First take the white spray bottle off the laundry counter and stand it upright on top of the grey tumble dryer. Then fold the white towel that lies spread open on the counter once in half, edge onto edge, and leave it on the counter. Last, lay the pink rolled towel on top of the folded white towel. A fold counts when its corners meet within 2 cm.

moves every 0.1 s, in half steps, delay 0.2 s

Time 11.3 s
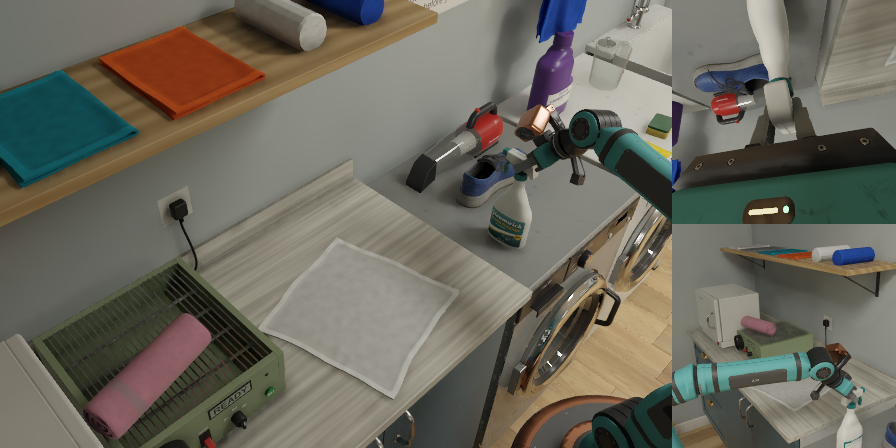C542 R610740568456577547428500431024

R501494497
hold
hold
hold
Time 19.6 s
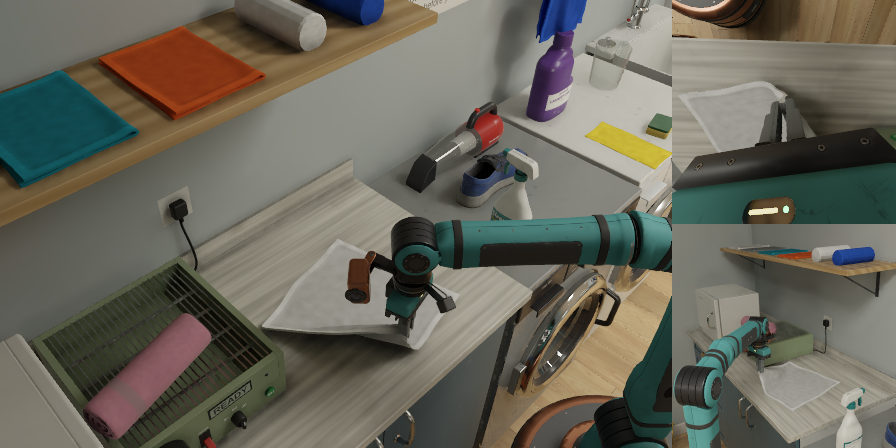C542 R534759461500600499447499415008

R571506587
R557512567
R541510547
R522506524
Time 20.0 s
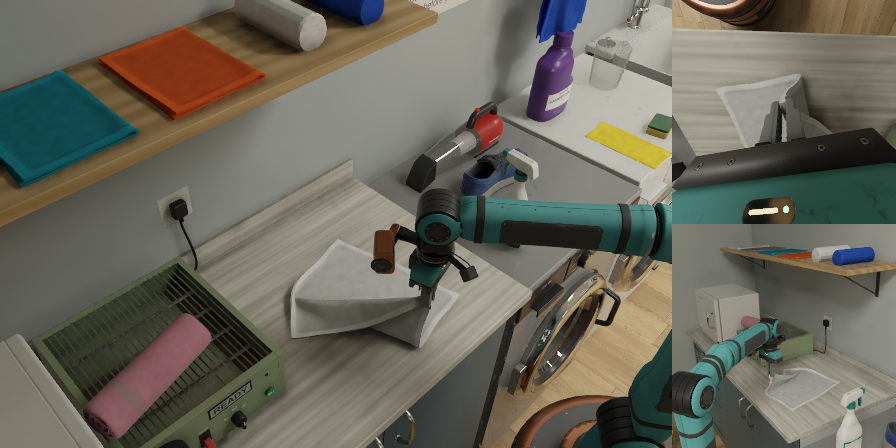C542 R547758477500600499447499415008

hold
hold
hold
hold
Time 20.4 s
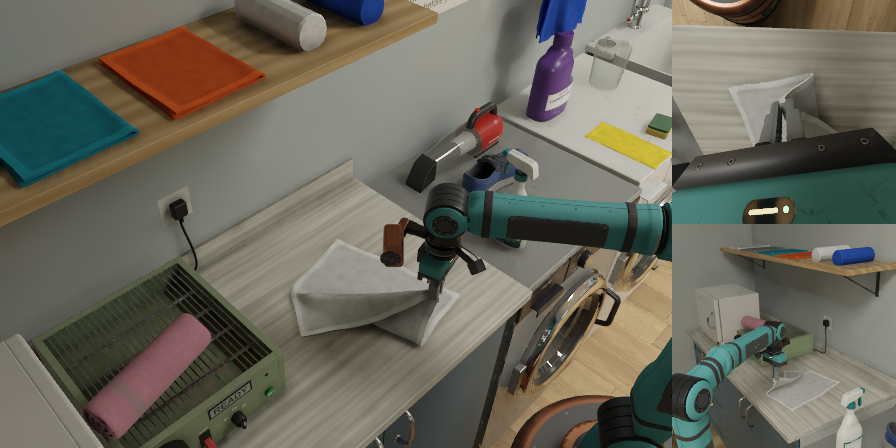C542 R550759482500600499447500415008

R516502513
R527508528
R542522544
R547538551
R545556552
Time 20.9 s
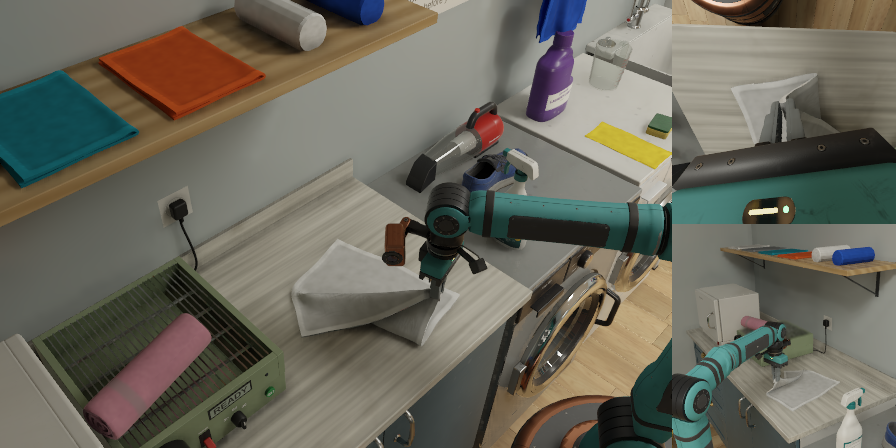C542 R551760483500600500447500415008

R538568546
R531574538
R526572529
R518560521
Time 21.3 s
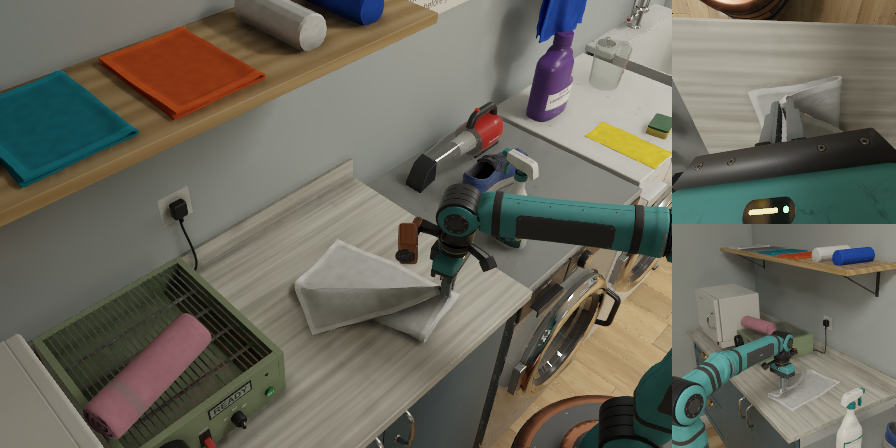C542 R560769493500600499447499415008

R514546514
R509526507
hold
hold
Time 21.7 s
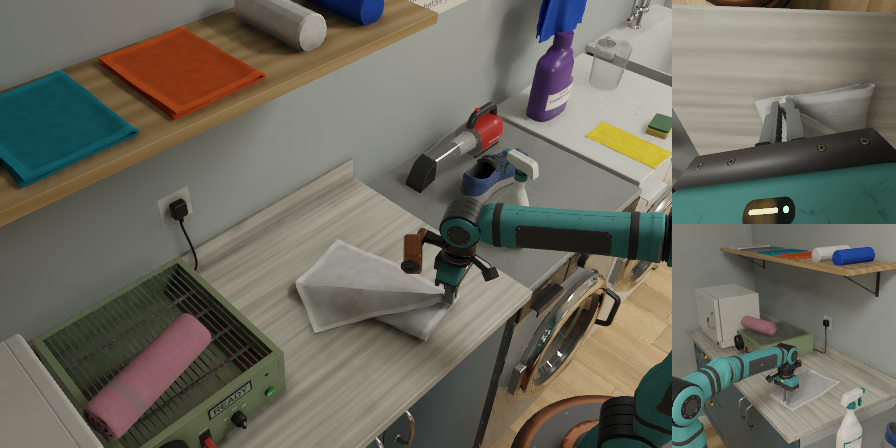C542 R563780497500600499447500415008

R502498499
hold
R502498499500500500537
hold
hold
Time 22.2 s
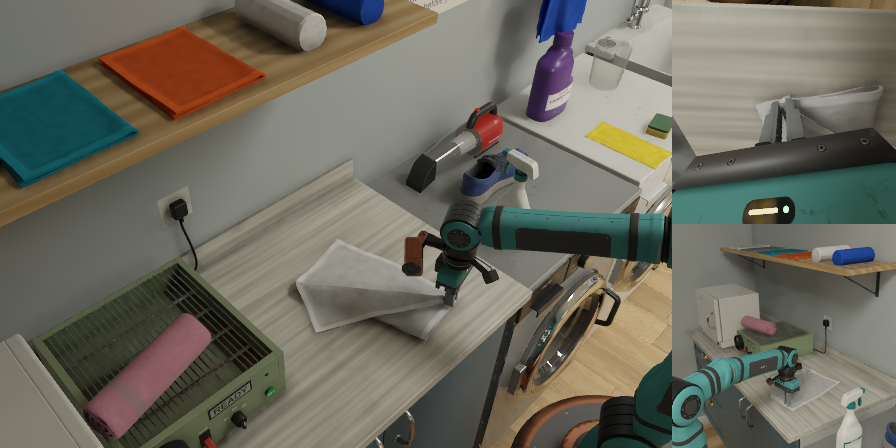C542 R563783498500600500447500415008

hold
R503496501
R510490511
R517478522
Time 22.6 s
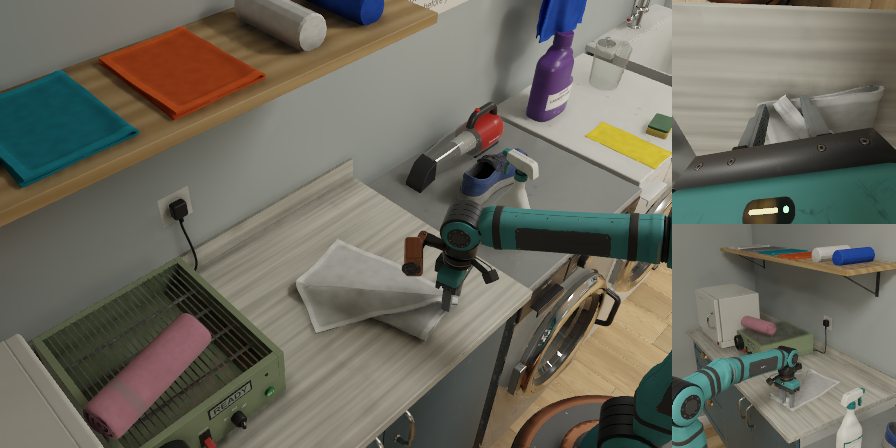C542 R564783498500600500447500415045

R520458527
R513442525
R484432508
R445432490500498500500
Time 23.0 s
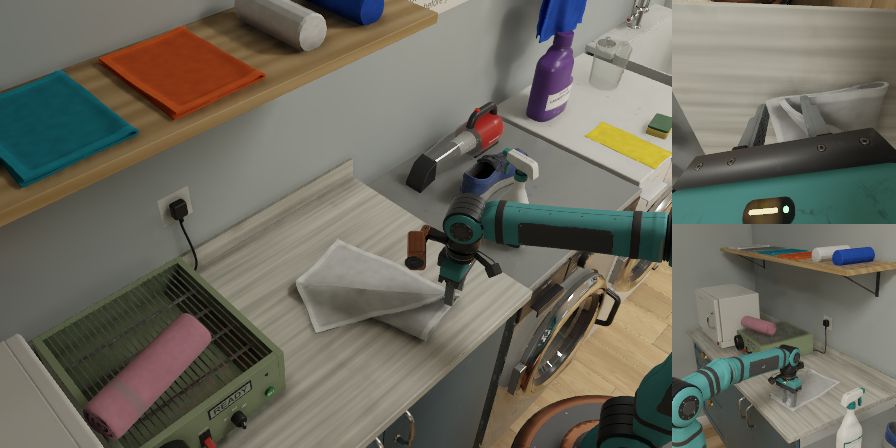C542 R566780501500600500447500415045

R407450473500496500500
R381474465500496500500
R369490463500494500500
R365496463500494500500
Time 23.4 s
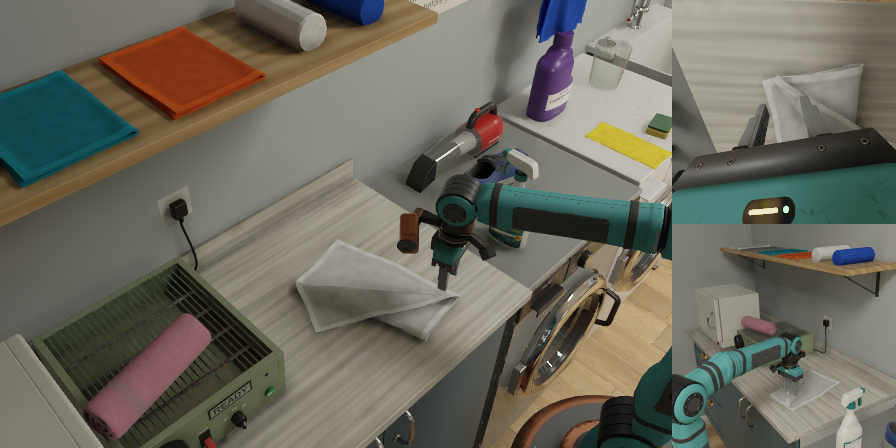C542 R558768501500600500448500415045

R367496462500494500500
R367498462501494502500
R367500462501494502500
R367504462499494503500
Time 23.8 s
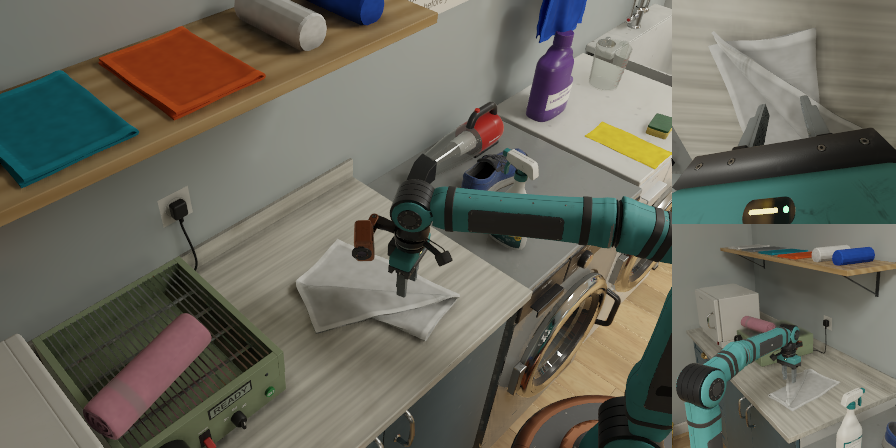C542 R534767494501600500451500413045

R369514463498494501500
R372522464
R382530469501496502500
R398532472501496502500
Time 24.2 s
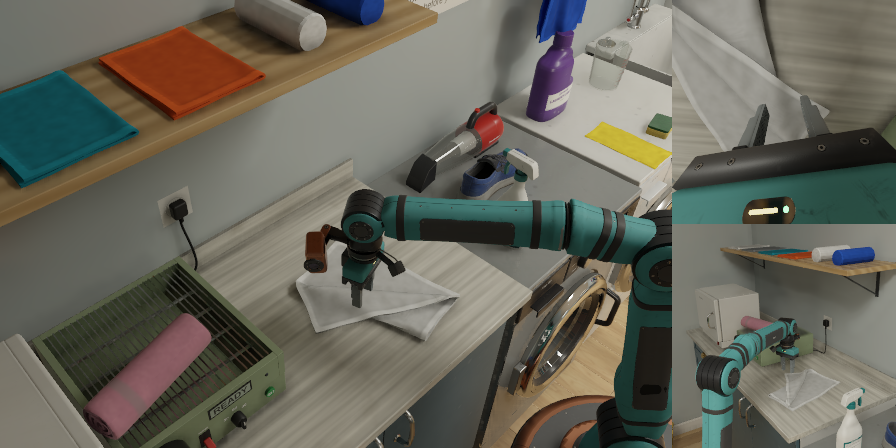C542 R509768487501600500454500411045

R424526479
R450518485
R474508493
R492502496
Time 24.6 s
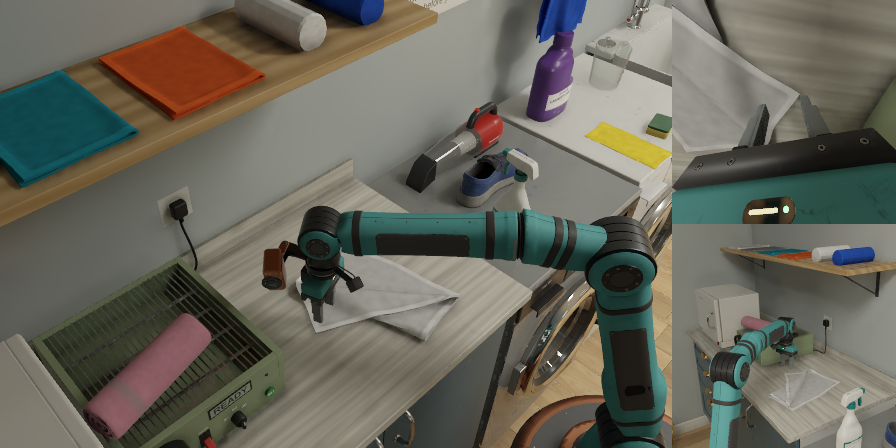C542 R490774482501600500456501410045

hold
hold
hold
R506510498500500500492
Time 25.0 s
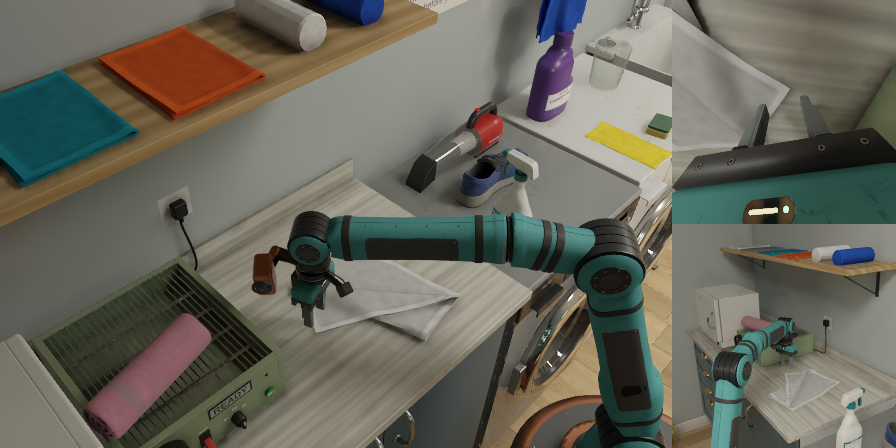C542 R486776481500600500456500410045

R511522494
R512536493
R511538494499498503500
R507538495
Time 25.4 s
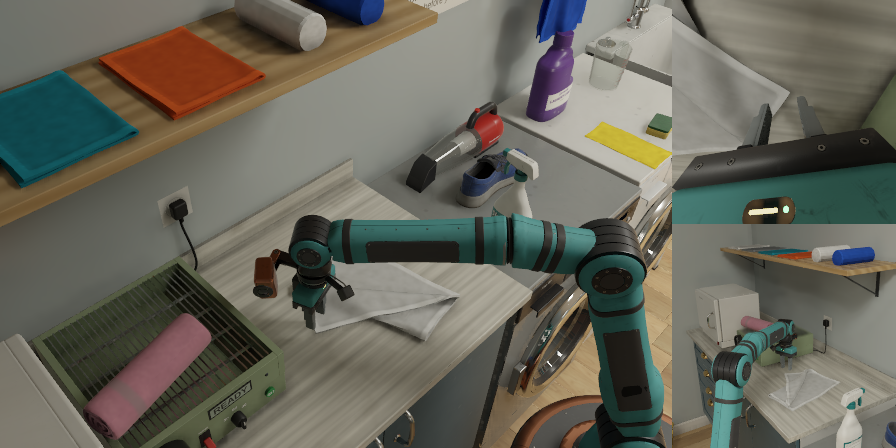C542 R486778481500600500456500410037

R506530498
R504518499500500500500
R504506499
hold
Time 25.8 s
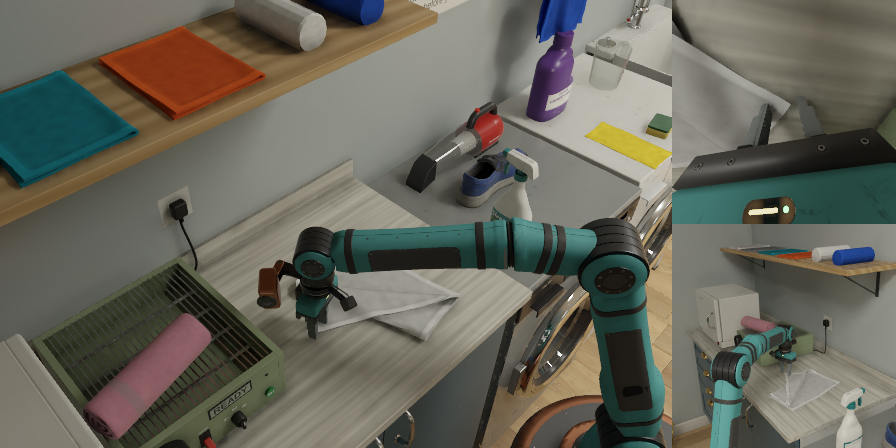C542 R488785480499600500457500410037

hold
R502500499500500500463
hold
hold
hold
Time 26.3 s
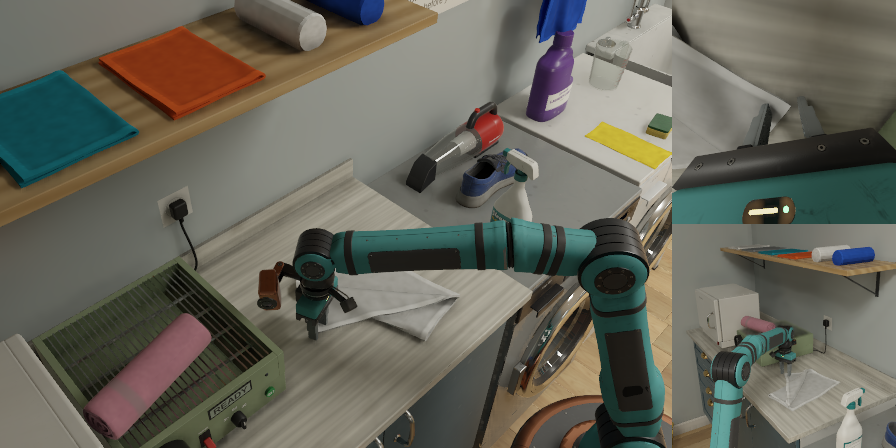C542 R488786480500600500457500410034

hold
R502502499
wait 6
R504484505500498500500
R506466515498494501500
R510438528498486501500
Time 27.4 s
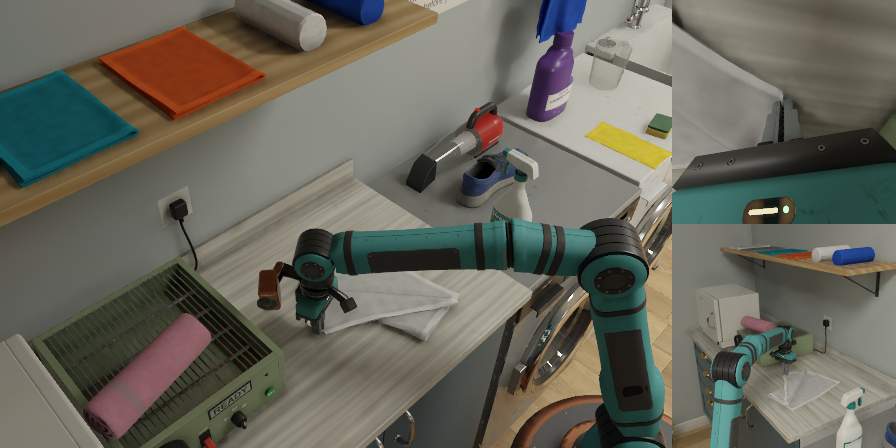C542 R488786480500600500457500410004

R514416544500476500500
R518406561500468500500
R520410578500462500500
R522424594500456500500
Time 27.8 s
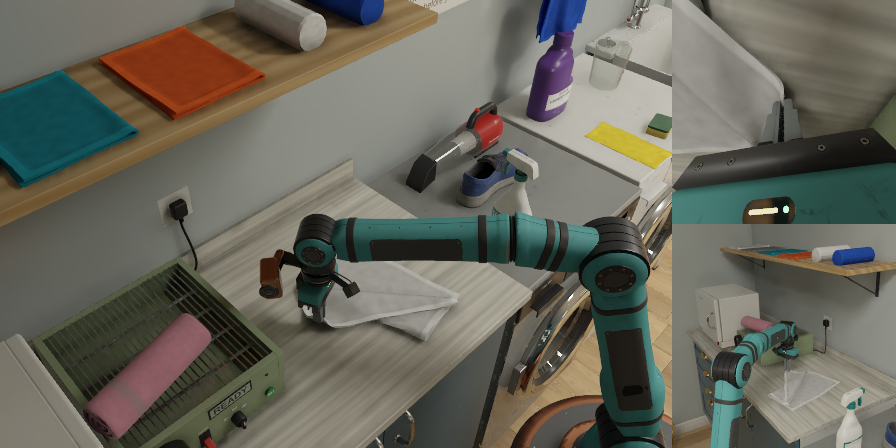C542 R489777484500600500464500407004

R525438604500454500500
R529458613500454500500
R530474617500458500500
R528492616500464500500
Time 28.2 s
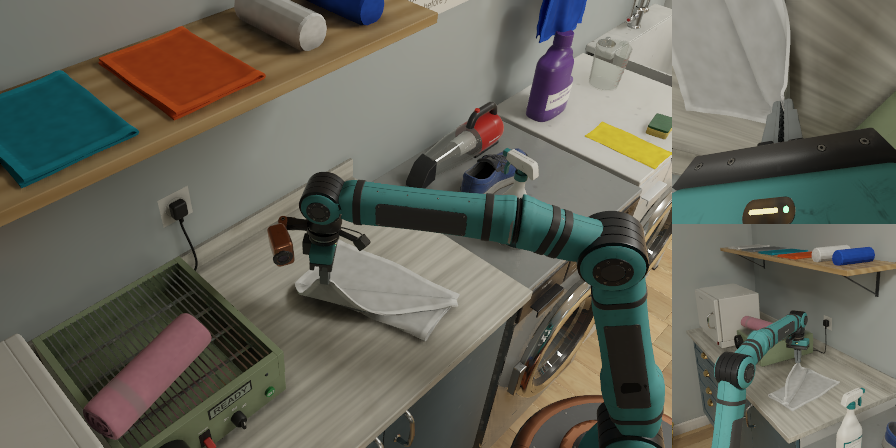C542 R492763500500600499489499401003

R526504605502470499500
R522508582502480499500
R516506556502488499500
R509502529
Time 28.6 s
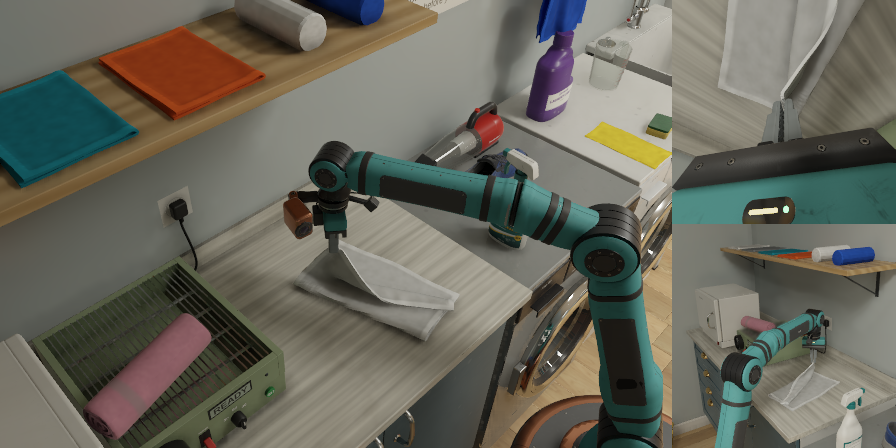C542 R497761520500600499513499401003

R505500513
R503498503501498502500
hold
hold
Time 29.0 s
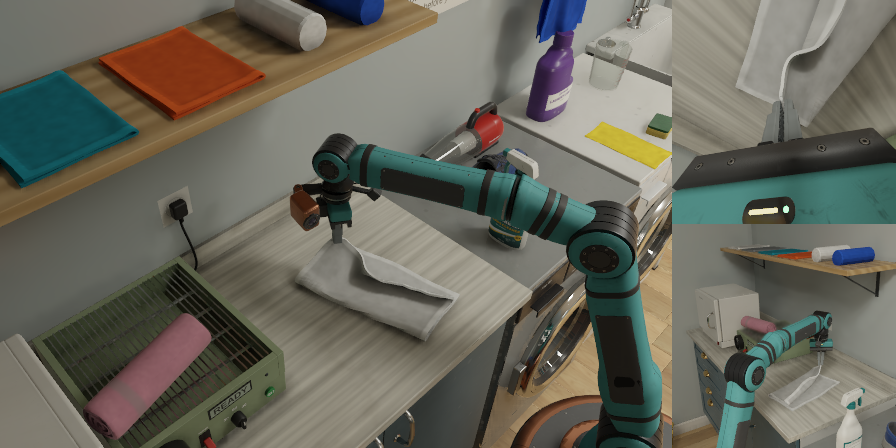C542 R498762528500600499518499402003

hold
hold
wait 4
R502496516
R502496535
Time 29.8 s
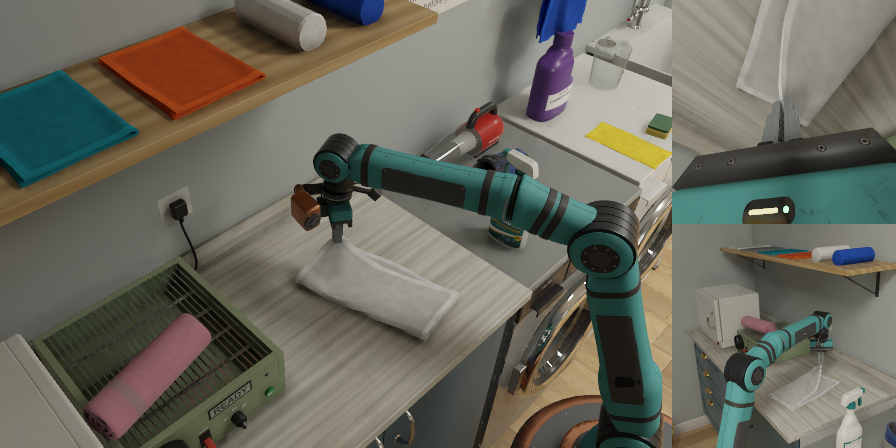C542 R499762528500600499519499402003

R502510557
R505526564
R508548561
R508564550
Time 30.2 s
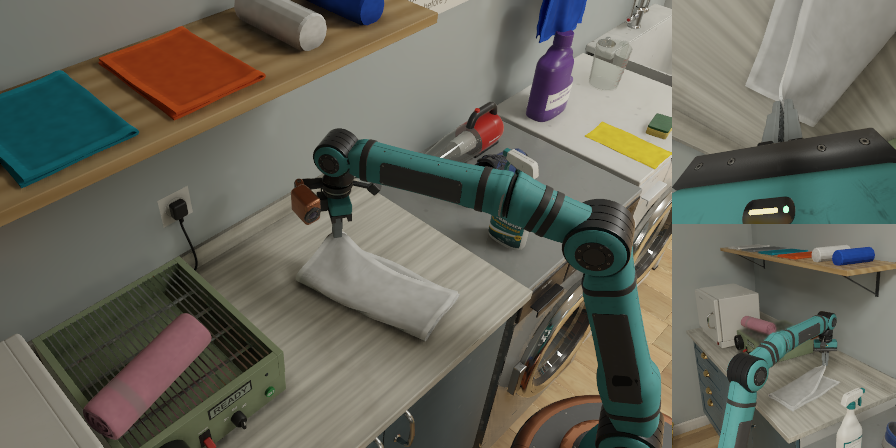C542 R498763535500600499519499402003

R508572538
R505568532
R505556524
R502542516500500500500
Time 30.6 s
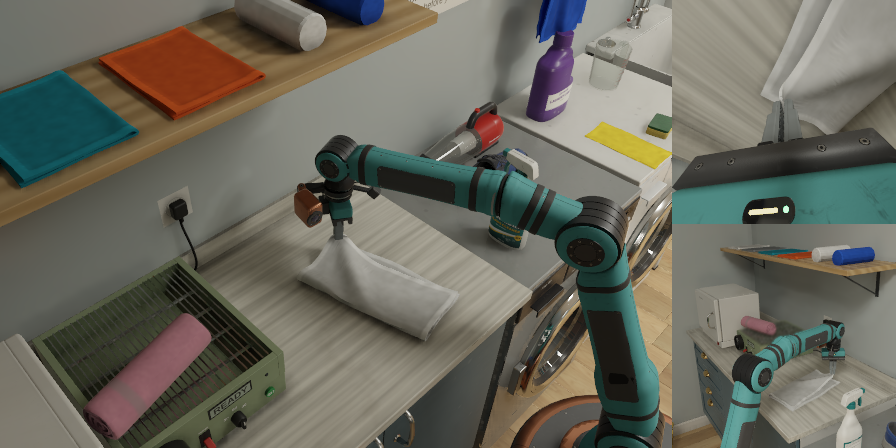C542 R499775543500600499519499402003

R502522510
hold
R503500501
hold
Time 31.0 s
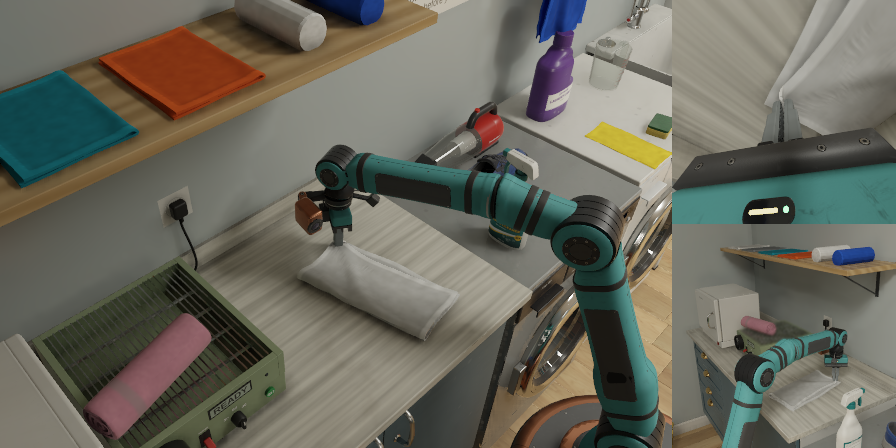C542 R499783546500600499518499402003

hold
R503498501500500500540
R504496500500500500540
R504496500500500500535
R504496499
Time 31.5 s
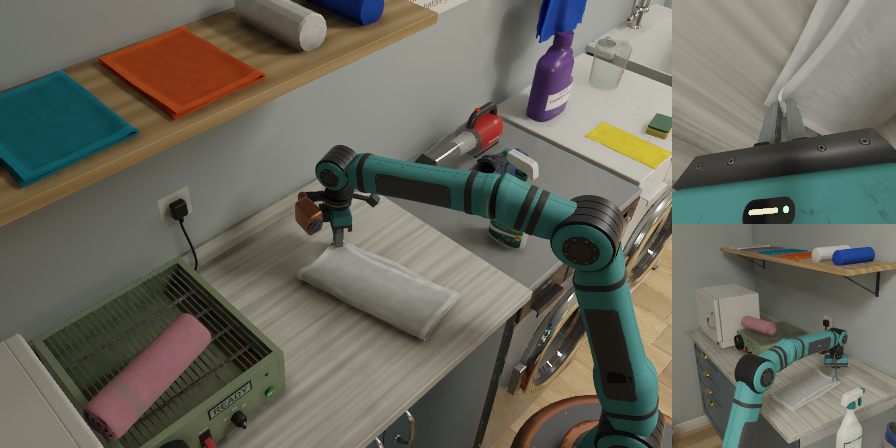C542 R499783547500600499518499402020

hold
R502498499
R501500508
R498504524
R494506543
